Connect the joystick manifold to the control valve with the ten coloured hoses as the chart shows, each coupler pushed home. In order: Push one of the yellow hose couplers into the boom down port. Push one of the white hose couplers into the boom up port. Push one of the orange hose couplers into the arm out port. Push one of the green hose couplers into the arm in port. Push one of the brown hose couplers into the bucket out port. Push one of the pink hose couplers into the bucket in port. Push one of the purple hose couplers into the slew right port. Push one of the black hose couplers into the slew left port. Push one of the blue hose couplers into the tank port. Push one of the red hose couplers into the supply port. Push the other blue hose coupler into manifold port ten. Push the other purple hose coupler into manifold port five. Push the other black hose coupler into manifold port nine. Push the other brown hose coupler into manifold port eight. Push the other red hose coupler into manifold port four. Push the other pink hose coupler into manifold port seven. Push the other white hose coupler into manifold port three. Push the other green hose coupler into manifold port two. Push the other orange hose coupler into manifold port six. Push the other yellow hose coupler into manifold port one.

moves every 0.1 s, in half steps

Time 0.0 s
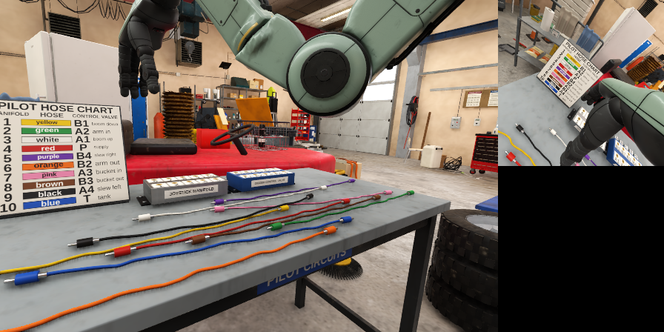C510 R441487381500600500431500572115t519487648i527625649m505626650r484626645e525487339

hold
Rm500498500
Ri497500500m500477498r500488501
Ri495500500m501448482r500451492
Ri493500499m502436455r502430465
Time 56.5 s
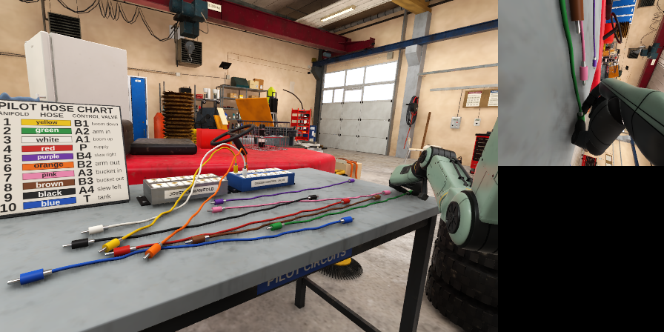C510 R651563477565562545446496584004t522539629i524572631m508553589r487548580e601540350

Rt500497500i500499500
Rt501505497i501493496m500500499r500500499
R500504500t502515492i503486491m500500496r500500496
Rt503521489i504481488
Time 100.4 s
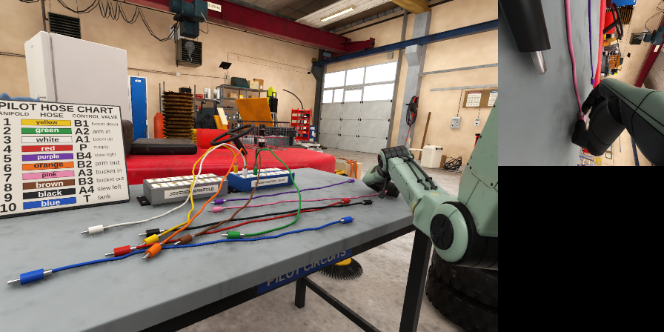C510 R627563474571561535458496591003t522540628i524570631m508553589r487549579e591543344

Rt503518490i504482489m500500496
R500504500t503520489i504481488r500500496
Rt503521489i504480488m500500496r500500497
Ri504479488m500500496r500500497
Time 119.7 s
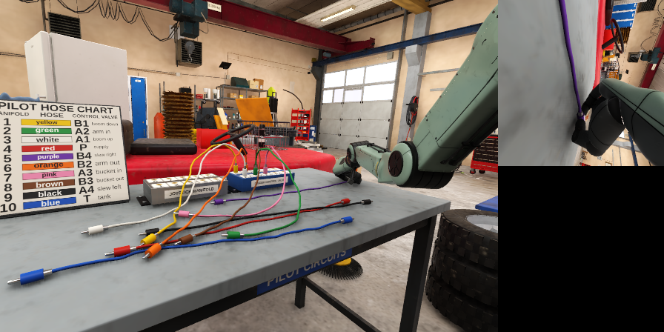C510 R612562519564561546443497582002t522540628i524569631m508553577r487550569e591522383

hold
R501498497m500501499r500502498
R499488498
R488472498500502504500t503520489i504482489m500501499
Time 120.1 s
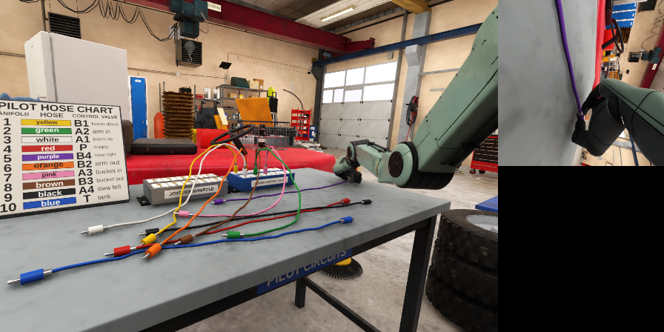C510 R612561518563562546444497582002t522540628i524569631m508554576r486552567e591522383

R475458497497504512500t502516492i503485492m500500498
R454454493492506523500t501512494i502489494m500501498r500501499
R431454490490510533500t501511495i502490495m500500499r500500499
R410460488486514543500
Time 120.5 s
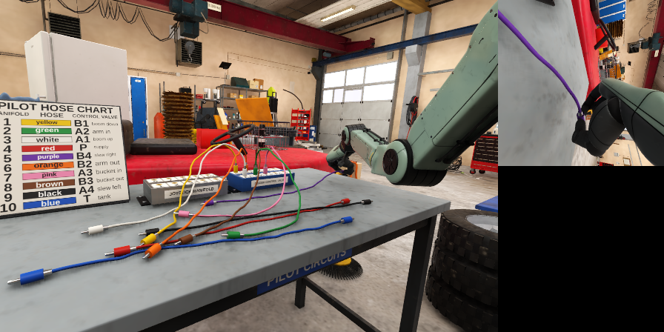C510 R599552516552576538450491586003t522540628i524569631m508555574r486553566e588521384

R397464487484516550500t502513493i503488493m500499501r500499501
R394466486483516553500t502515492i503486491
R393468484483516553500t503517491i503484490
R393470484482516555500t503519490i502482489
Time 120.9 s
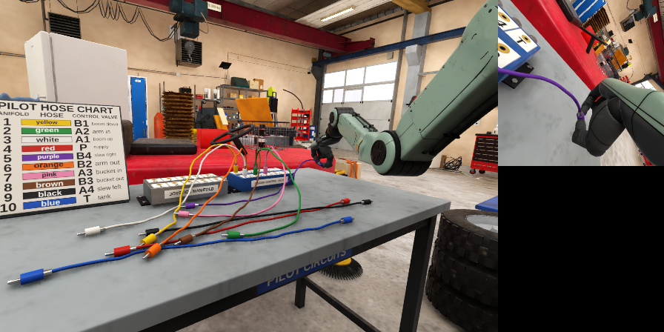C510 R574546512521595523466485593002t522540628i524569631m508554575r486552567e583516388

R393472484482516555500t503521488i504480487
R396472485483516553500
R395474483483516553500
R395474483484516555500
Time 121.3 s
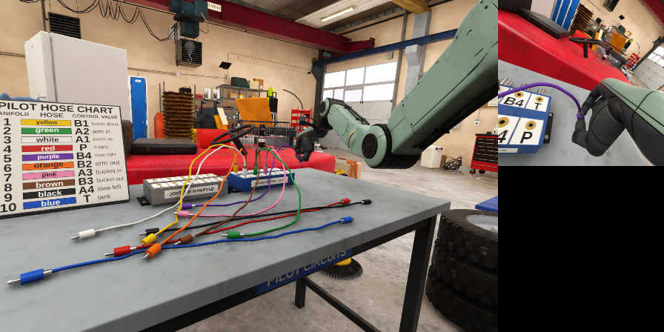C510 R549540508483598510484487598002t522540628i524569631m508554575r486552567e578513391

R397476483483514553500
R400478484483514553500
R402484483484514550500
R416498486488512540500
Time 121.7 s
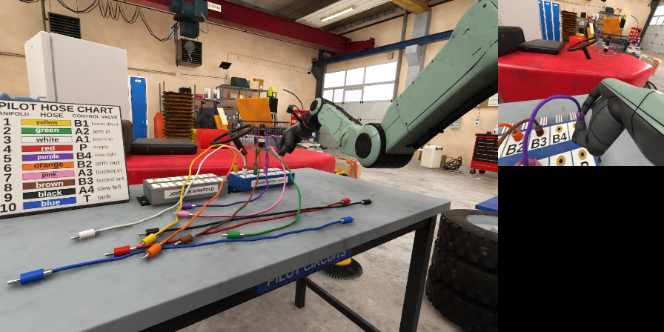C510 R525535504448585503499496600002t522540628i524569631m508554575r486552567e574513391

R433512489491510530500
R452524494495506519500
R471532499498502510500
R485528500t503520489i504482488
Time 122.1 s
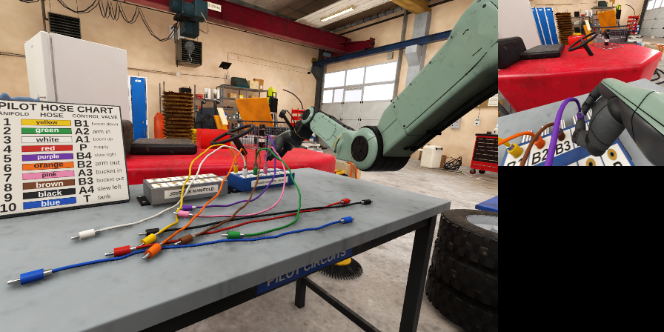C510 R515541503438578501503500600002t522540628i524569631m508554575r486552567e571514389

R493518499t502516492i503485491m500501499r500501499
R497508499t502512494i502489494
Rt502510495i502491495
Rm500500501
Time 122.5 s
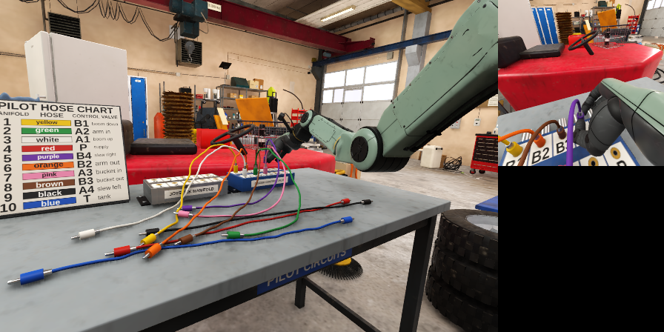C510 R514542503438578502503500600003t522540628i524569631m508555574r486553566e571515388

Rr500499501
hold
hold
hold
hold
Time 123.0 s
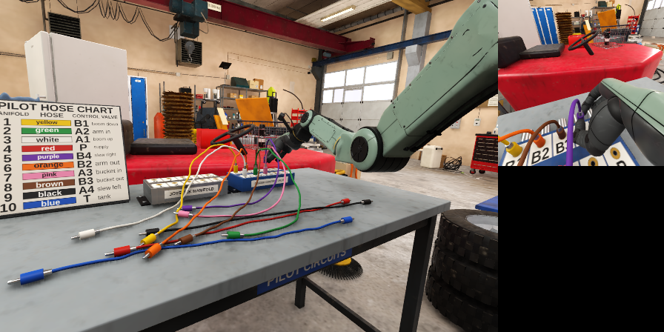C510 R514542503438578502503500600003t523540628i525569631m508555575r486552567e571515388

R500506500
R502514499
R501520497
R499520498
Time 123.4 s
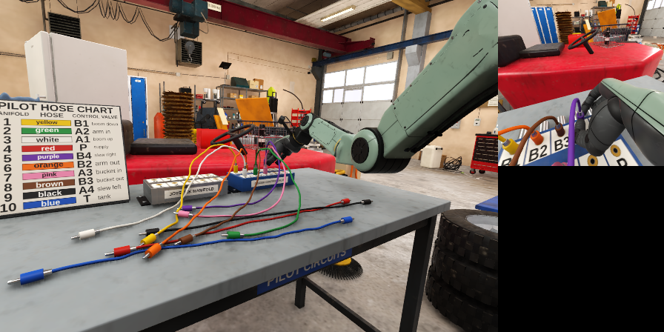C510 R515546503438579502503500600003t523540628i525569631m508555575r486552567e571515388

R499516498
R500510500
R500508500
R500506500t501512494i502488493m500499500
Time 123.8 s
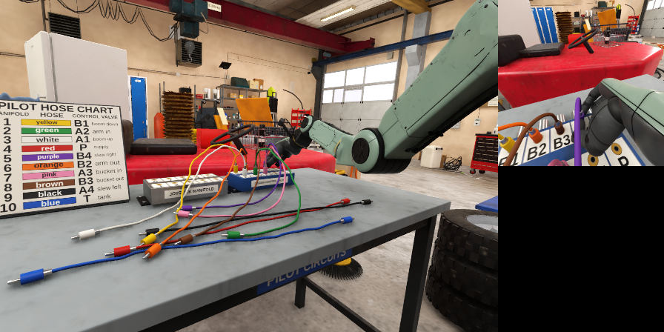C510 R514547503438578502503500600003t523540628i525569631m508555575r486552567e571515388

Rt501514493i502486492
Rt502517492i503484491
R500506500500500500500t502520489i504481488
R497510499t503523487i505479486
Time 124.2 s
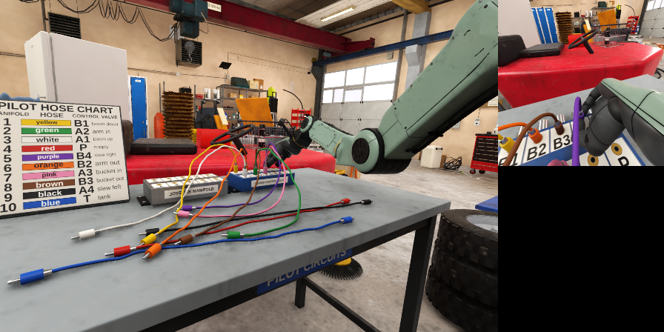C510 R514547503438578502503499600003t524540628i524569631m508554575r486552567e571516388

R497516499t502523487
R497520499
R497522499
R497520499
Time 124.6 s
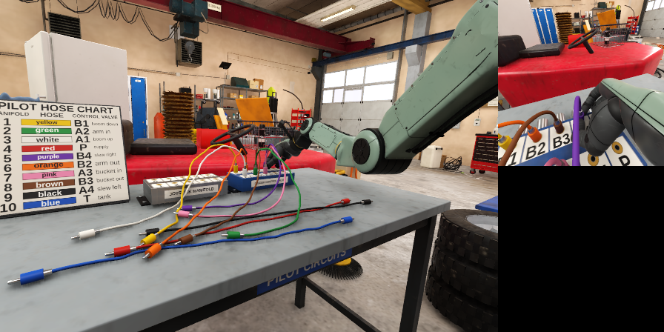C510 R514548503437578503503499600003t524540628i524569630m508554575r486552567e571516387

R497524499
R496526500
R496528500
R496530500
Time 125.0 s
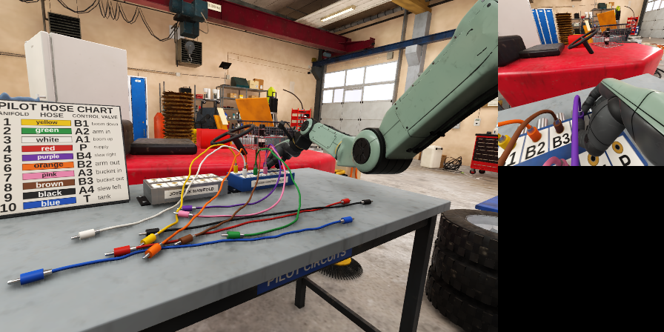C510 R514549503437578503503498600003t524540628i524569630m508554575r486552567e571516388

R496530500
R496528500
hold
hold
R497516499
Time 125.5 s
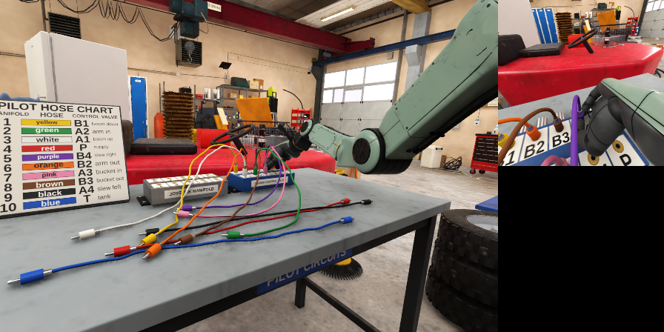C510 R514550503438578503503498600003t524540628i524569630m508554575r486552567e571516387

R497508499
R498500501
R498494501
R498492501
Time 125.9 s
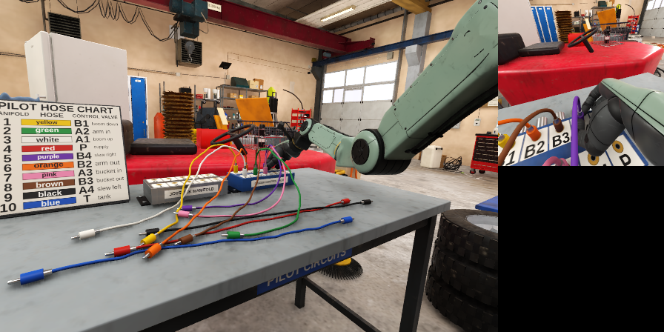C510 R514550503438579502503500600003t524540629i524569630m508554575r486552567e571516387

hold
hold
Rt501512494i502488494
Rt501500500i500499500
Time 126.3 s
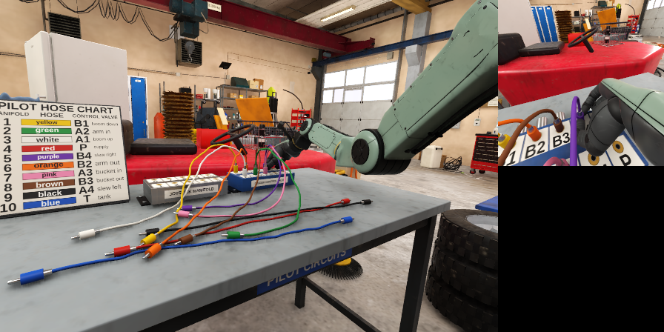C510 R514549503438578502503500600002t523540629i524569631m508554575r486552567e571516387

Rt500499500i500501500
hold
Rt501499499i500501499
Rt501499499i500501499
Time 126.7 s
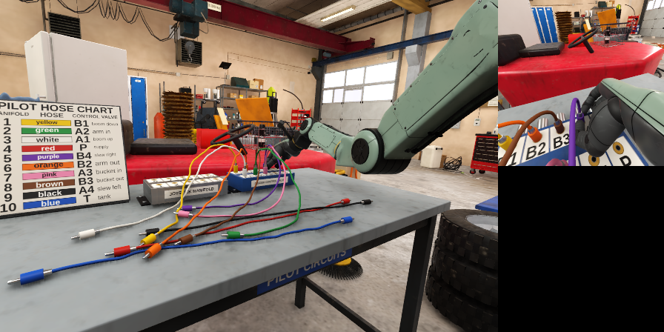C510 R514549503438578502503499600005t523538629i524571631m508554575r486552567e571516388

Rt501495500i500506500m500500501r500500501
Rt500494501i499507500m500499506r500498505
Rt499496500m500498509r500497508
Rt499501500m500498509r500497508
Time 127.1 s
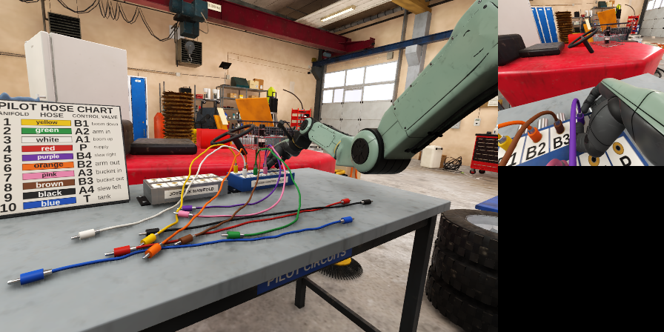C510 R514549503438578502503499600014t523532629i523577631m508552581r487550572e571516388

Rm500500507r500499506
Rm500501505r500500504
Rr500500503
hold
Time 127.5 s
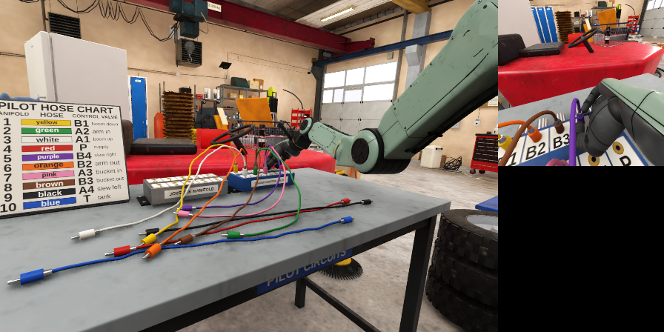C510 R514549503438578502503500600012t523534629i523578631m508553589r487548579e571516388

hold
hold
R506496498
R513490499
R523480499
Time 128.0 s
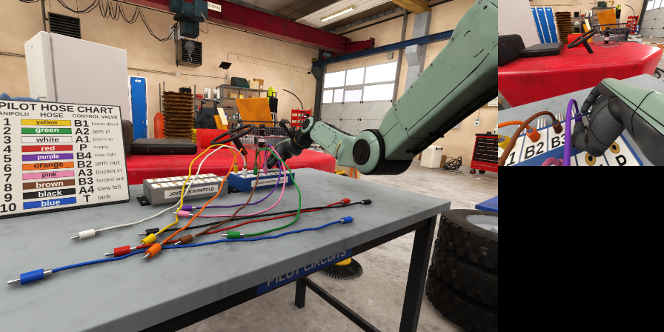C510 R516547503438578502503499600012t523535629i523578631m508553589r487548579e571516387

R534470499
R540466498
R542464497
R534472499
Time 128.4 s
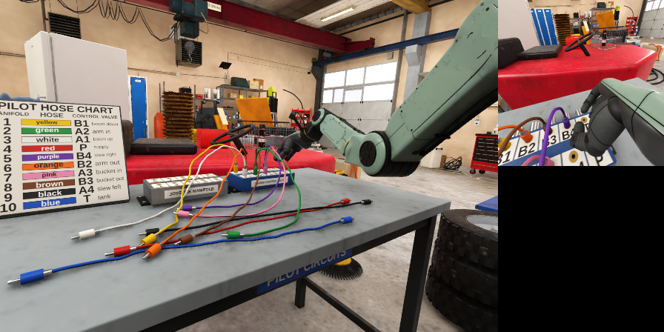C510 R525540502438578502503499600012t523535629i523578631m508553589r487548579e575517387

R522482500
R511492500
hold
hold
